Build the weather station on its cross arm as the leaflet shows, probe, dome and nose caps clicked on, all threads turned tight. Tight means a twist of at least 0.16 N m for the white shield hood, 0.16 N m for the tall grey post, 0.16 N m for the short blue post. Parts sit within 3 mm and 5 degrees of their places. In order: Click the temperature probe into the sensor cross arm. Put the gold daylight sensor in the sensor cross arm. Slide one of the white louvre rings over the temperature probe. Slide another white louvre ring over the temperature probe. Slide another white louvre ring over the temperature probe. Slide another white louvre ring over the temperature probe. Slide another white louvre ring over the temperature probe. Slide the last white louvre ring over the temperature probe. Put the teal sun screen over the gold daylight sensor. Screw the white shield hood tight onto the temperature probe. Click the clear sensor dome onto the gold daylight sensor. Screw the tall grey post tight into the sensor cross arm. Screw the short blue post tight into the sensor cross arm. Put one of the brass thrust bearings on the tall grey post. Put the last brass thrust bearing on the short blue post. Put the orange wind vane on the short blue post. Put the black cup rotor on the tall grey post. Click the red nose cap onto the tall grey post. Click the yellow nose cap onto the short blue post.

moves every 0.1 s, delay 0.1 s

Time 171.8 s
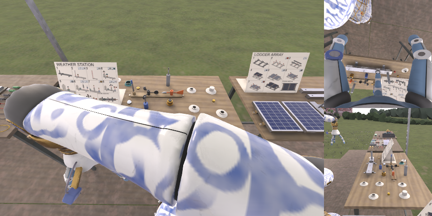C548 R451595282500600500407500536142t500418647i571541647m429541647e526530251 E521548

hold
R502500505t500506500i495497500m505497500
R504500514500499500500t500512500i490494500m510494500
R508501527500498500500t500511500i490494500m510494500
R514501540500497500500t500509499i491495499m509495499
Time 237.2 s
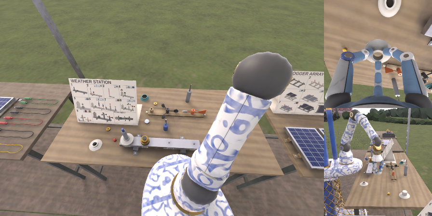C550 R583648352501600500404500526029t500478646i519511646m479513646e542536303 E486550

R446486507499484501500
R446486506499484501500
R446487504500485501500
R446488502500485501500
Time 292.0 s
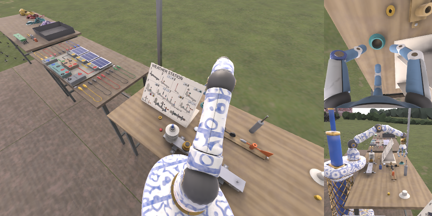C550 R578661413500600499402499480062t500461646i533520647m466519647e548576343 E486550

R499522502
R499514500
R500509500
R500504500
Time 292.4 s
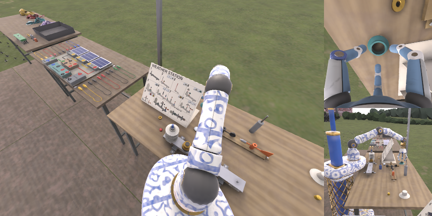C550 R577671414500600500402500480062t500461646i533520647m466519647e548579345 E486550

R500501500
hold
hold
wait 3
R499508499
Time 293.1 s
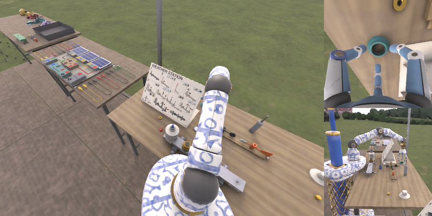C550 R577671414500600500402500480062t500461646i534520647m466519647e548579345 E486550

R499516498
R499518498
R500515499
R500508500
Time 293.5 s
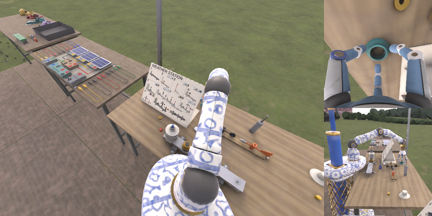C550 R577677414500600500402500480062t500461646i533520647m466519647e548582346 E486550

hold
hold
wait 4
Rt500504500i496497500m505497500
hold
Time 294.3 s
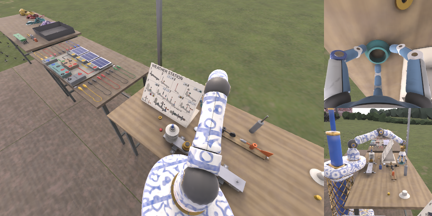C550 R577679414500600500402500480060t500462646i533519647m467519647e548583346 E486550

Rt500504500i496497500
Rt500504500i495497500m505497500
Rt500504500m505497500
Rt500504500i495497500
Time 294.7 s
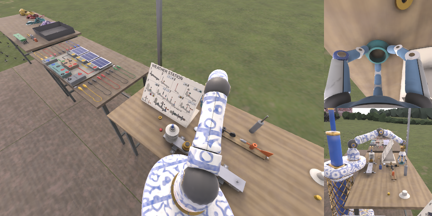C550 R577679414500600500402500480048t500468646i528516647m473516647e548583346 E486550

Rt500500501i499499499m501499499
Rt500506499i491495497m509495497
Rt500512496i484491493m517491493
Rt500517493i479488490m521488490
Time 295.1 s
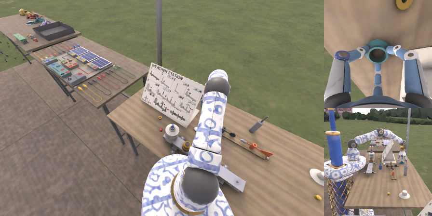C550 R577679414500600500402500480045t500469647i526515646m474515646e548583346 E486550

R500494500i480489491
R500483500m520488491
R500471500500500499500i480488491e493485496
R500462500
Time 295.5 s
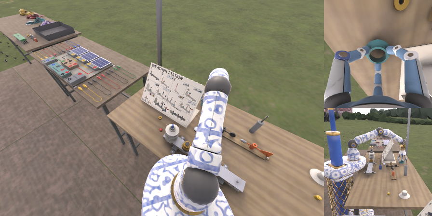C550 R577672414500600500402500480044t500470646i526515646m475515646e547579345 E486550

R499463500
R500471500
R500482500
hold
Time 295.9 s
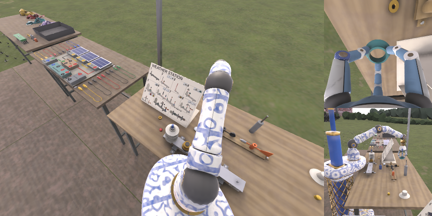C550 R577659414501600500402501480044t500470646i526515646m475515646e546573342 E486550

R500499500
hold
hold
hold
B494497500
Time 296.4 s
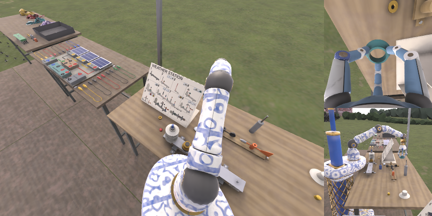C550 R577659414501600500402501480044t500470646i526515646m475515646e546573342 E486550

B484492500
B474487500
B466483500
B460480500
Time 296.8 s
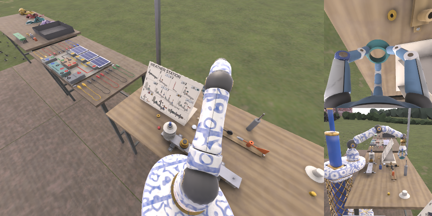C550 R577659414501600500402501480044t500470646i526515646m475515646e548573341 E486550

B456479500
B456479500
B459480501
B465483501
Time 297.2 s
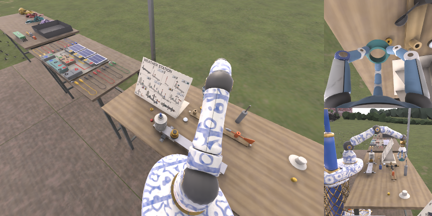C550 R577659414501600500402501480044t500470646i526515646m475515646e547573341 E486550

B473487500
B483492499
hold
hold
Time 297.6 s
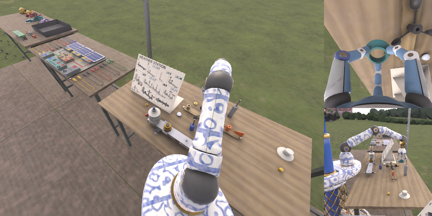C550 R577659414500600500402500480044t500470646i526515646m475515646e546573343 E486550

R498500500 B500500500
R492499493500497500500
R484497486500493500500
R473495480500489500500
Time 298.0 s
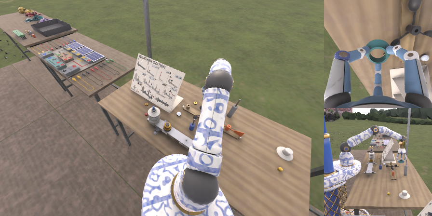C550 R574659412500600500403500477044t500470646i526515646m475515646e544569341 E486550

R465495475500486500500
R461493471500485500500
R460493470499484500500
R460493470499484501500
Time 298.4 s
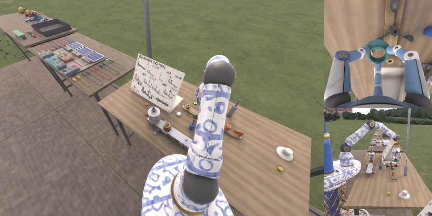C550 R559657400501600501410501457044t500470646i526515646m475515646e536554331 E486550

R461493470499484501500
R460493470499484500500
R460493470499484500500
R460494470499484501500
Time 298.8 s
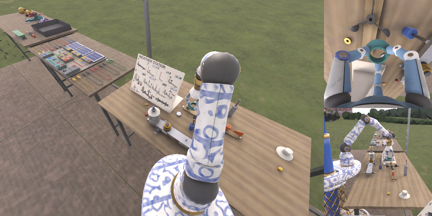C550 R542654387501600501423501436044t500470646i526515646m475515646e530544320 E486550

R460494470499484501500
R460495471499484500500
R460496470499484500500i479489491m519487491
R460498470499484501500
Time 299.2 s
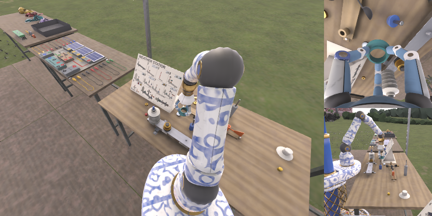C550 R525652374501600501441501419044t500470646i526515646m475515646e525537310 E486550

R460500470499484501500
R463501473499485500500
R468502476499487500500
R477502483499491501500
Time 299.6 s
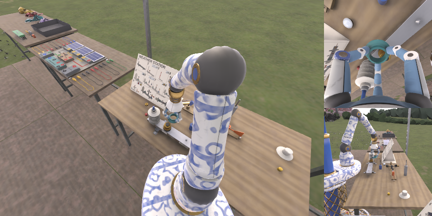C550 R508652361501600500461501408044t500470646i526515646m474514646e521534303 E486550

R486502489500494501500
R494501495
hold
hold
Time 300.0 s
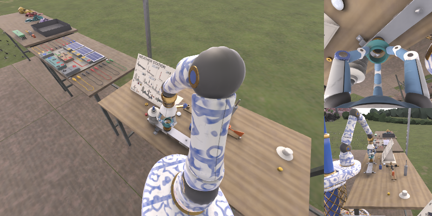C550 R503653357500600500468501405044t500470646i525515646m474514646e520534302 E486550

hold
hold
hold
Ri481488491m520488491
hold
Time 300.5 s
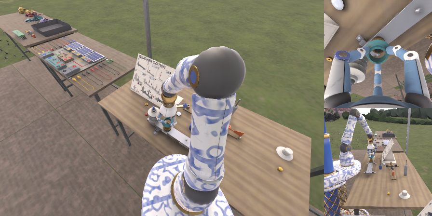C550 R503653357500600500468500405044t500470646i526515646m474514646e520534302 E486550

hold
R499506499
R499513499e495504508
R500513499
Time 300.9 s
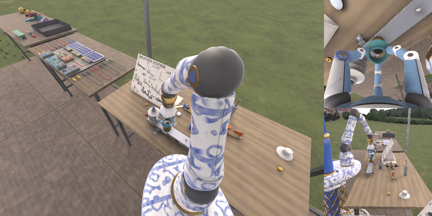C550 R503656357500600500468500405044t500470646i526515646m475514646e519534304 E486550

R500511499
R500511499
R500513500
R500513500
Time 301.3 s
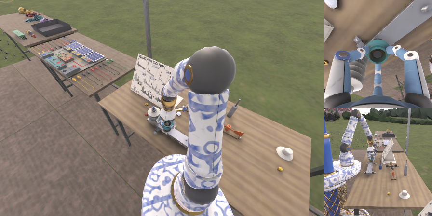C550 R503661356500600500468500405044t500470646i526515646m475514646e518536308 E486550

R500511500
R500506500
R500502500
hold
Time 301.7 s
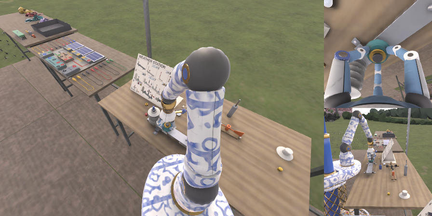C550 R503664356500600500468500405044t500469646i526515646m475514646e518537310 E486550

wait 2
Rt500508497i490494496m510494496
Rt500499500i499500500m501500500
Ri501500500m499500500
Rt500499500i501501500m499501500
Rt500499500i502501500m498501500
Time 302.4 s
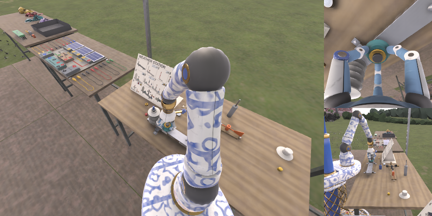C550 R503664356500600500468500405049t500467646i528516646m473516646e518537310 E486550

R501499500t500498500i502501500m498501500
R502491500t500493500i506503500m494504500
R505481500500501500500t500495500i505503500
R516474498500503500500
R528472496500505500500m498501500
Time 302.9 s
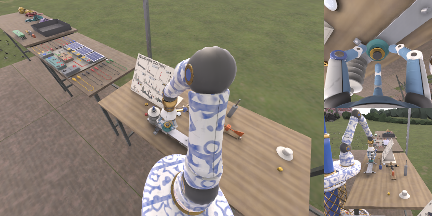C550 R506657356500600500466500406060t500461646i533519647m467519647e520534304 E486550

R538476495499508500500
R544482494499509500500
R548488494500509500500
R549492493500510499500
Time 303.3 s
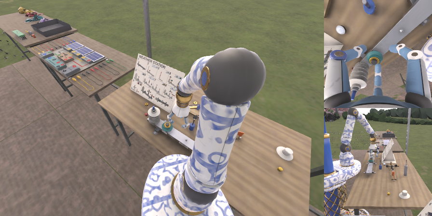C550 R524649354499600500455500411061t500462646i534519647m467519647e525531295 E486550

R549496493499510499500
R547498493499509499500
R537499495500508499500
R526500496500506499500
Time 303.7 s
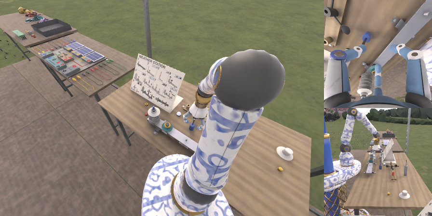C550 R544648351500600500443500418061t500462646i534519647m467519647e529531293 E486550

R517500497
R511500499500502499500
hold
R501500500500500500500
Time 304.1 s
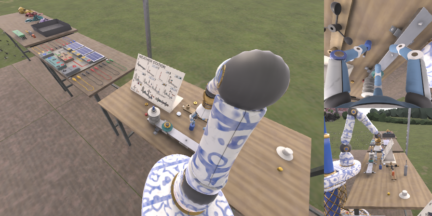C550 R549648350500600500440500420061t500462646i534519647m467519647e531531294 E486550

hold
hold
hold
R502499502
R510499507500502499500
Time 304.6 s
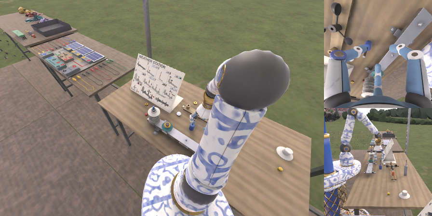C550 R549648350500600500440500420061t500462646i534519647m467519647e531531294 E486550

R521499514499504499500
R533500521499505499500
R546500526499507499500e523512525
R558501527499509498500e532516526
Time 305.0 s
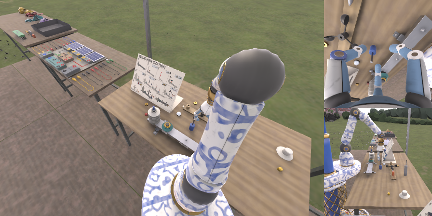C550 R560647357501600498435500424061t500462646i534519647m467519647e537535302 E486550

R570504524500511498500e539521525
R580507519500513498500e546526522
R590509511500515499500e553531516
R597511500501516499500e559536508
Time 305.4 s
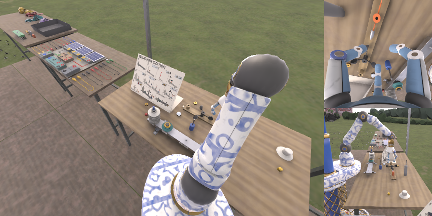C550 R592649367502600496423499437061t500461646i534519647m467519647e557546312 E486550

R601514486501517499500e561539497
R600516471502519499500e560542488
R596518458502520499500e556543479
R587518448502520499500e550542473
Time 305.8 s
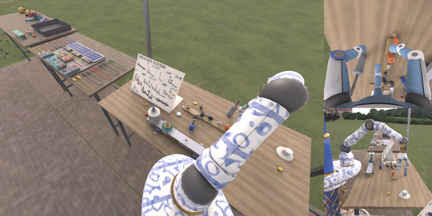C550 R635655359501600496408499460061t500461646i534519646m467519647e583565309 E486550

R576517441502519499500e542539469
R564516439502517499500e534535468
R550514443502515499500e526530470
R536511452502513499500e518522475
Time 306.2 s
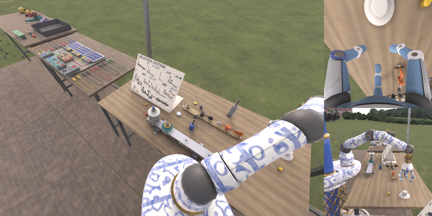C550 R666663335500600499401499486061t500461646i534519646m467519647e599581296 E486550

R523508465501509499500e512515482
R512505479500505499500
hold
R501500500
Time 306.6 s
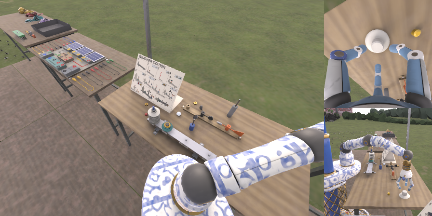C550 R675666322500600500400500498061t500461646i534519647m467519647e602586290 E486550

R500499501
hold
hold
hold
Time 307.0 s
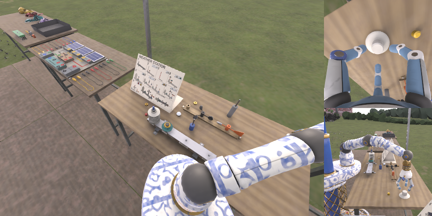C550 R675666322500600500400500497061t500461646i534519646m467519647e602585290 E486550

hold
hold
R501506500500500501500t500502500i497499500m503498500
R501514499t500504500i496498500m504497500
R501519499i496498500
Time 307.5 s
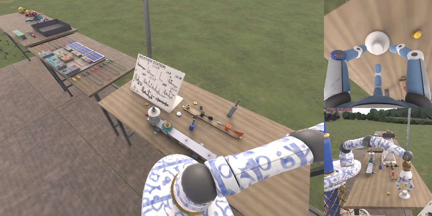C550 R675668322499600500400499497057t500463646i532518646m469518647e603588291 E486550

R500521499t500501500m503499499
R500518500t500507498i491494497m509495497
R500513500t500501500i498499500m502499500
R500506500t500507499i492495498m508495498
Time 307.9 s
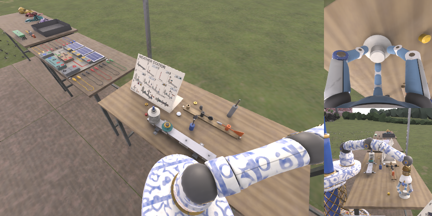C550 R675676322499600500400499497044t500469645i525514645m475514645e604592291 E486550

Rt500498502i504502502m496502502
Rt500498501i504502501
hold
hold
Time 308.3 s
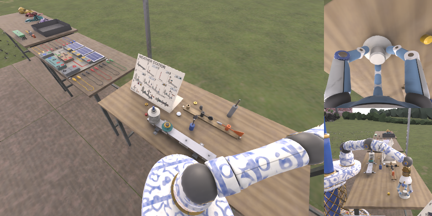C550 R675677322499600500400499497049t500467647i528516646m472516647e604592291 E486550

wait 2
Rt500505500i496498500m505497500
hold
Rt500505500i496498500m505497500
Rt500505500i496498500m505497500
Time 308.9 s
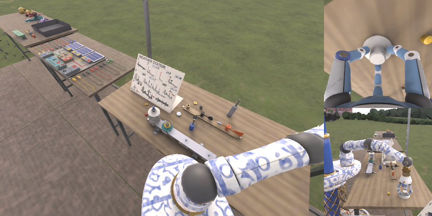C550 R675677322499600500400499497042t500471647i526515646m475514647e604592291 E486550

Rt500505500i496498500m505497500
Rt500505500i496498500m505497500
Rt500499500i496498500m501500499
Rt500504498i495497498m506496497
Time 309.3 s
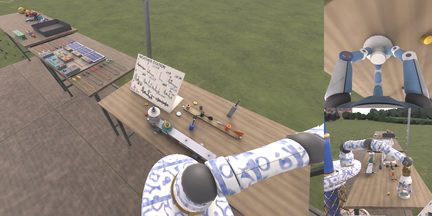C550 R675677322500600500400500497035t500475647i523513647m479512647e604592291 E486550

Rt500513495i485491493m516490492
Rt500520491i478487487m524486486
R499492500t500516494i482490491m520489490
R496480501500499500500
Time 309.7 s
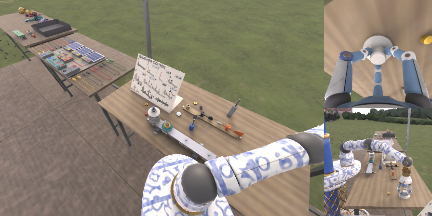C550 R675676322499600500400499497031t500476646i521512646m481512646e604591291 E486550

R488469504500497500500m518488490
R475464507500494500500
R464464510500492500500t500516493i481490490m520487489
R456468512500490501500
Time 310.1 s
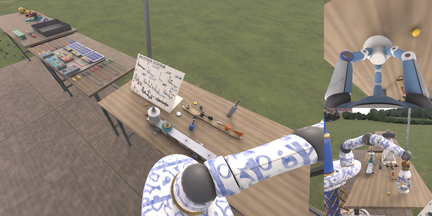C550 R667663324500600500400500491031t500476646i521512646m480512646e597573289 E486550

R453473513500489501500t500518491i478488488m522486487
R452477513500489501500t500520490i476487486m524485485
R451479513500488501500t500521489i475486485m526484484
R450481514500488501500t500520490
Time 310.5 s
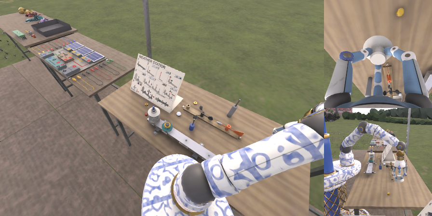C550 R647652329500600500403500475031t500477646i521512646m480512646e584555287 E486550

R449482515500488501500
R449484515500488501500
R449485514500488501500
R448486514500488501500
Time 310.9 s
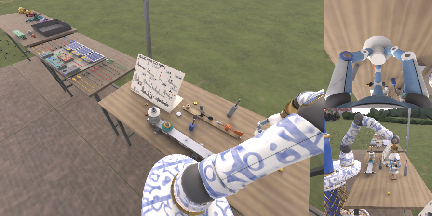C550 R625645335501600500409501458031t500477646i521512646m480512646e571543286 E486550

R448487515500488501500
R448487515500488501500
R448488514500488501500
R448489515500487501500
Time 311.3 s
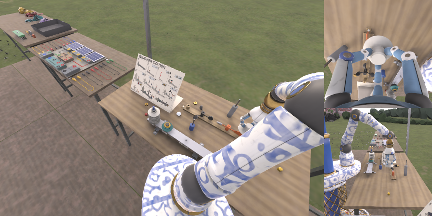C550 R602640341501600500418501442031t500477646i521512646m480512646e557536285 E486550

R448489515500487501500
R448490515500488501500
R448490515500488501500
R448491515500488501500
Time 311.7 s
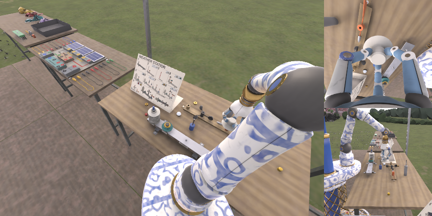C550 R580635347501600500430501428031t500477646i521512646m480512646e545531285 E486550

R447491515500488501500
R447491515500488501500
R447492514500487501500
R448493514500487501500
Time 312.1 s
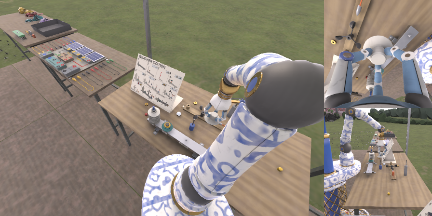C550 R557632353501600500445500416031t500477646i521512646m480512646e537529285 E486550

R448493515500488501500
R448494515500488501500
R447495514500488501500e502502509
R447495514500488501500
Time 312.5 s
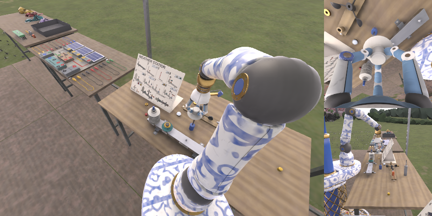C550 R534629358501600500462500408031t500477646i521512646m480512646e535530287 E486550

R448495515500488501500m525483484
R448496515500488501500
R448497514500488501500t500515494i481490491m518487490
R448498514500488501500t500514494i482490491
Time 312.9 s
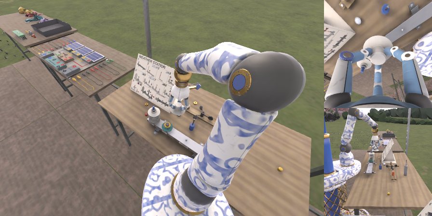C550 R511627365501600499479500402031t500477646i521512646m480511646e536532297 E486550

R448500514500488501500
R449502514501488501500t500517492i480488489m521486488
R457505511501490501500t500519491i477487487m523485486
R470507507500493501500t500521490i475486485m525484484
